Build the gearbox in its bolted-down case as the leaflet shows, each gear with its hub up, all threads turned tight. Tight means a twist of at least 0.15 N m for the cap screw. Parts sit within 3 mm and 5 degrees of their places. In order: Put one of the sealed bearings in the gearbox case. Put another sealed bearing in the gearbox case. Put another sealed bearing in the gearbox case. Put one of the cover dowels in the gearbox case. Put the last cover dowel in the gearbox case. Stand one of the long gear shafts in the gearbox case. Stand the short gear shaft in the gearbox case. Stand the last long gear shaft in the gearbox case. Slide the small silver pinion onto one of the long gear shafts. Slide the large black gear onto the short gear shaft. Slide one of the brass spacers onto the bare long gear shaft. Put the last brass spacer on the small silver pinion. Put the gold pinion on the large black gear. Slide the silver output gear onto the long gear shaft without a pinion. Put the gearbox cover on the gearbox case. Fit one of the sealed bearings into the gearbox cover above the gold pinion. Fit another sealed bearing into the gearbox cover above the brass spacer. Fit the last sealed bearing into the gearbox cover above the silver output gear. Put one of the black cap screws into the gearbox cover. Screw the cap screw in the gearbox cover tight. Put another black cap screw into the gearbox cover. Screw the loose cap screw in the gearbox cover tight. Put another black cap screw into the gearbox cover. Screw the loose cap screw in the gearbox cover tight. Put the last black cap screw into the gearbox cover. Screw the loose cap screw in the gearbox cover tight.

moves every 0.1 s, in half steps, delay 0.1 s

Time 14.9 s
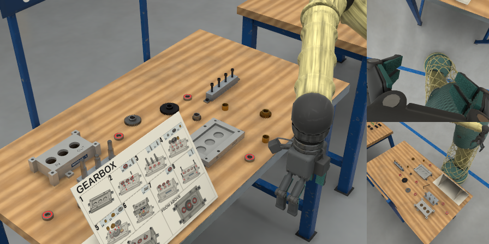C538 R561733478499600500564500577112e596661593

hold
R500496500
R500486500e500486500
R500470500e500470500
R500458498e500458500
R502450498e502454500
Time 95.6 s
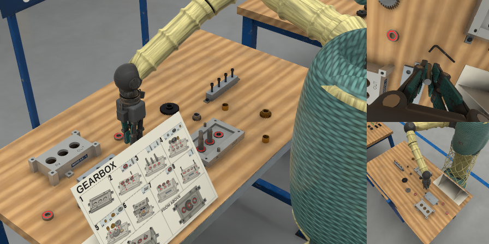C538 R455790608499600501577501436013e546676657

R594494557
R592494557
R592492559e597494545
R594494557
R594494555
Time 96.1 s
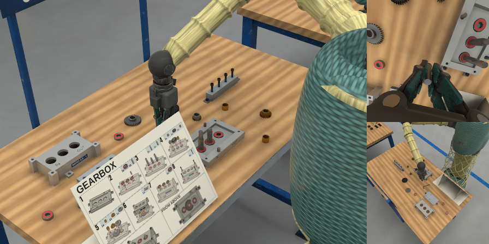C538 R480788624499600501577501436013e571672670

R597494547
R600492540
R606494526
R607494514e607508518
R600498501e601512516
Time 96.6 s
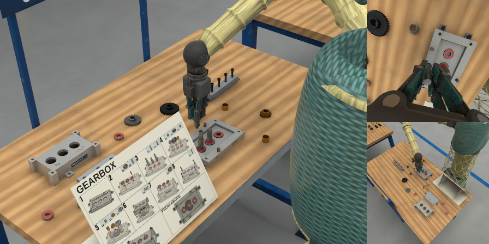C538 R510787635499600501577501436013e606672680

R587502494
R555518494
R523528497
R504522496
hold
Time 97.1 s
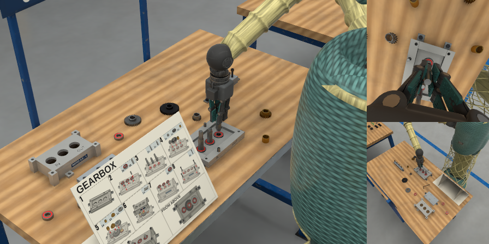C538 R523791634500600501577501436013e617674681

hold
hold
hold
hold
hold
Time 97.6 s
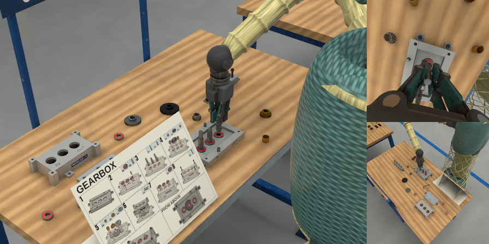C538 R523791634500600501577501436013e617675681

hold
hold
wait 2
R500502500
R500506500
R500508498
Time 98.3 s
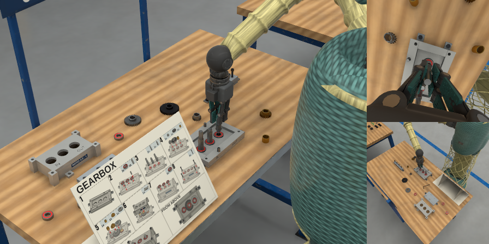C538 R523792634500600501577501436013e616675681

R498508498
R498510498
R500510500
R500510500
R500508498
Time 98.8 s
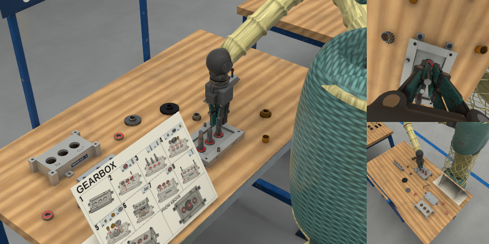C538 R523795634500600501577501436013e615676682

R500510498
R500510498
R500506500
R500502500
hold
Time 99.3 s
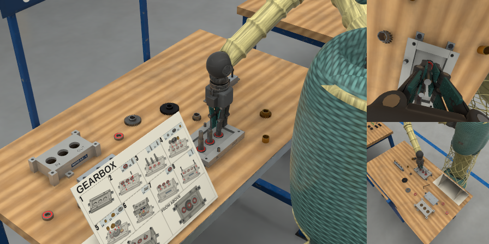C538 R523797634500600501577501436013e614677682

hold
R500498500
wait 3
R498500498500500500515
hold
hold
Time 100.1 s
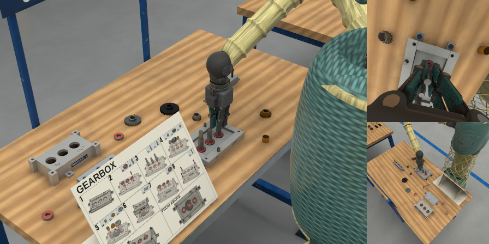C538 R523797634500600501577501436020e614677682

hold
hold
hold
R500478498
R500454500
R497434506
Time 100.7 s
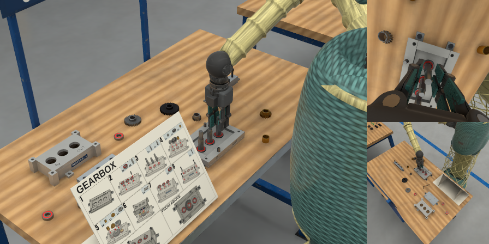C538 R523794634500600501577501436028e616675681

R490430515500498500520
R471456543
R453490573500500498500
R446522586e470510501
R446542584e464520502
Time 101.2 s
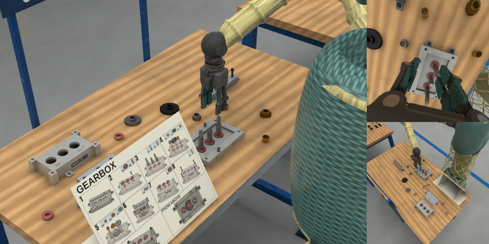C538 R516784646500600501577500437048e616672681

R455552573e460524501
R463552560e464526502
R473546541
R483536528
R492520513
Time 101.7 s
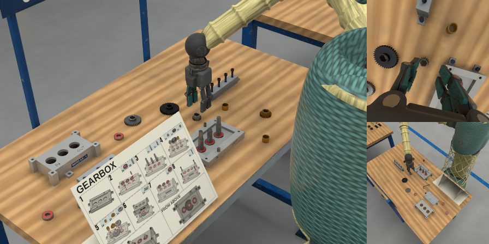C538 R506796662501600500577500436048e607678681

hold
hold
hold
hold
hold
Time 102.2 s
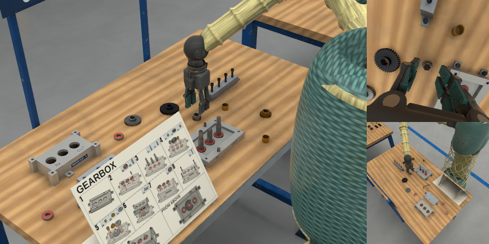C538 R505798663500600501577500437048e606678681

R498514500500500500486
R496530498
R496536498
R496532498
R500520500
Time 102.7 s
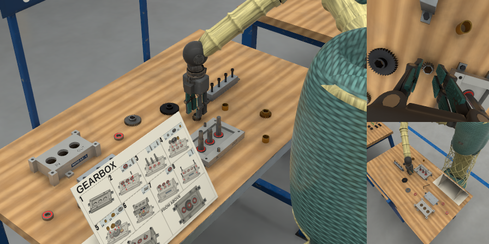C538 R504805663500600501577500437034e603681681

R500512498
R500504498
hold
hold
R500498500500500500477
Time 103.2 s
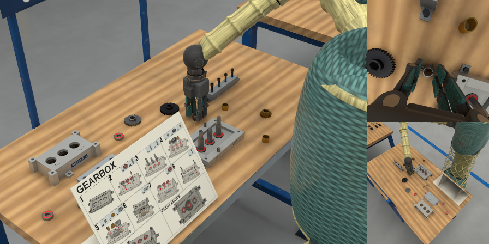C538 R504807663500600501577500437034e602682681

hold
hold
hold
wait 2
R501480490
R500462480500502500500
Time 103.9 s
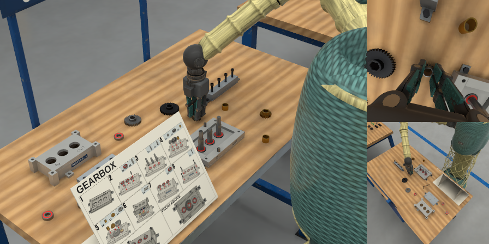C538 R505807663500600501577500436021e602682681

R501448460500504500500
R503444438500506500500
R504440428500506500500
R503438422500508500500
R503436420500508498500
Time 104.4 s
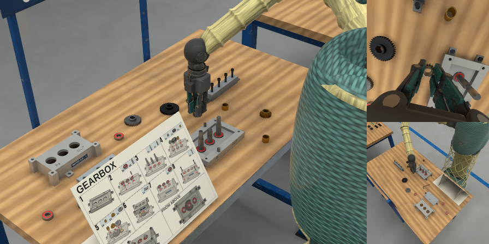C538 R505792649499600501574501433021e604673680

R503440418498508498500e491470493
R504450414498508498500e483476492
R506466410500506500500e473480491
R504484414500506500500e463484490
R503498422498506500500e463494492
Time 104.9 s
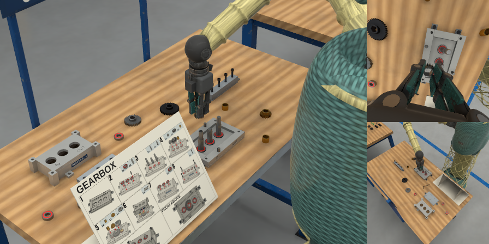C538 R507779629499600501570501428021e601667678

R503508440
R503508458498502500500
R502506480
hold
R500500498
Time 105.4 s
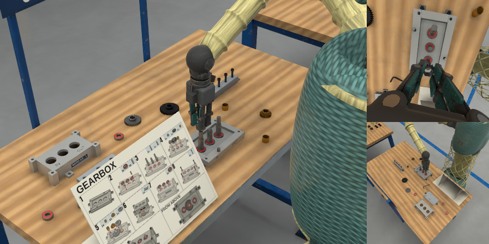C538 R507781615500600501567501426021e593666676

hold
hold
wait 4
R498518500500502500500
R498538500
R500546500
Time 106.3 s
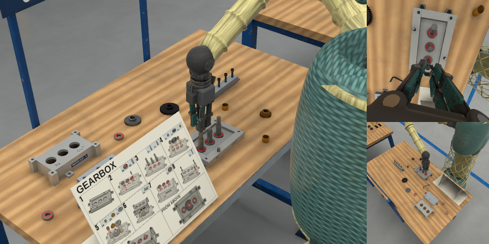C538 R507782615500600500567501426021e592666676

R500538500
R500522498
R500506498
hold
hold
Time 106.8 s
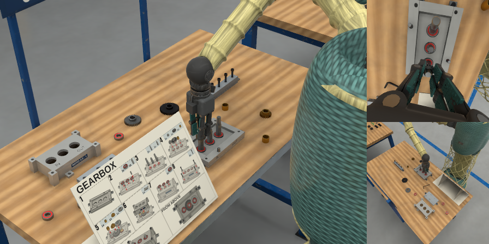C538 R507790615500600500567500425021e589670676

hold
R500502500
R500508500
R500510498
R500510498
R500510500
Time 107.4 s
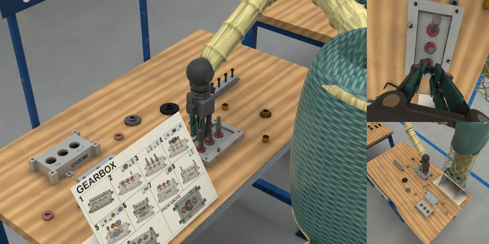C538 R507792615500600500567500425021e588671676

R500510500
R500510498
R500510498
R500510498
R500508500
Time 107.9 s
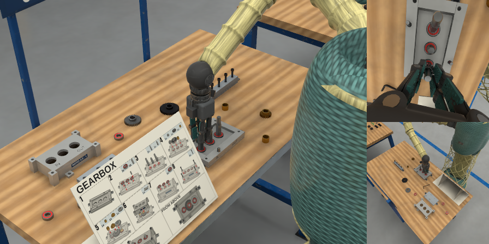C538 R507795615500600500567500425021e588672676

R500508500
R500510500
R500510500
R498510500
R498510498
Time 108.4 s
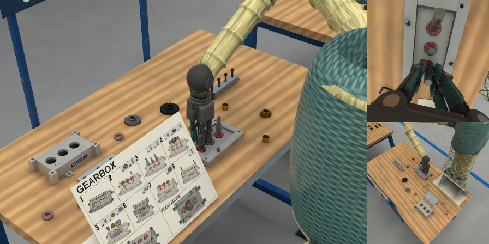C538 R507798615500600500567500425021e586674676

R500510498e500512502
R500510500
R500510500
R500508500
R500508498
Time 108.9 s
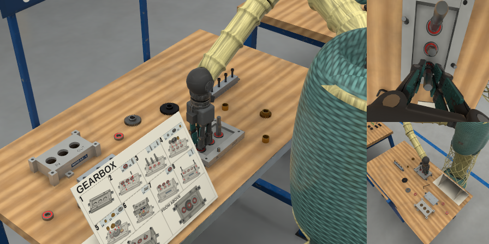C538 R507801615500600500567500425021e586676676

hold
hold
R500500500
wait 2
R500500500500500500510
R500500500500500500509
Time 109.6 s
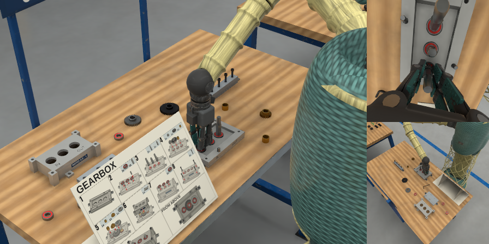C538 R507801615500600500567500425027e585677676

hold
hold
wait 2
R500478498
R500454498
R498430498
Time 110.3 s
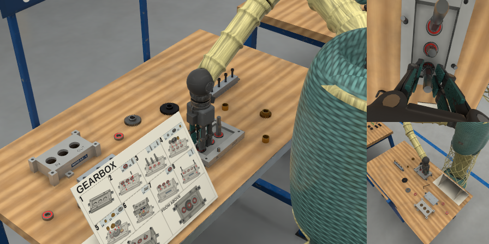C538 R507800615500600500567500425030e586676676

R494420499500500498518
R466432502
R438456511e473482489
R427488536e471500493
R435512561e478514497
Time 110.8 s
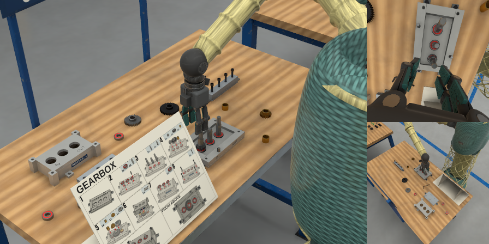C538 R501783616500600500567500426048e587667675

R458524582e501524506
R479524596502500502500e521522510
R488524601
R489524599
R483524597
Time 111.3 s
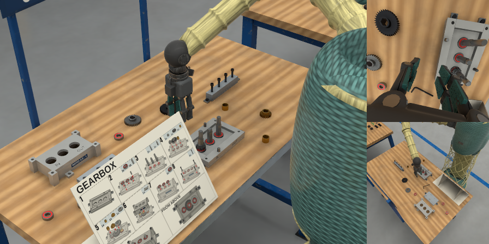C538 R490788638500600500567500425048e588672676

R479524596
R477524596
R473524596
R470520585
R472518571
